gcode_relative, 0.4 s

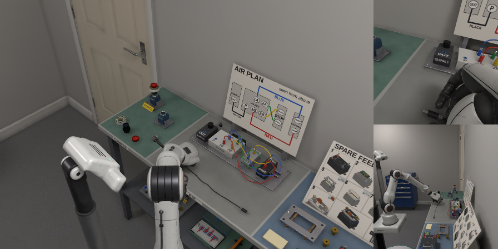R 545 433 18, 3 42 -91, 100 -8 -1, 13, tips 24 42 155, 25 92 157, 9 62 105, -14 57 94, -30 56 84. Base. Camera -298 -419 1307, 55 51 -66, 67 -74 -1

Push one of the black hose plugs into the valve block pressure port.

G91 G1 X6.6 Y1.5 Z-8.0 A0.2 B-0.4 C0.0 S12.7
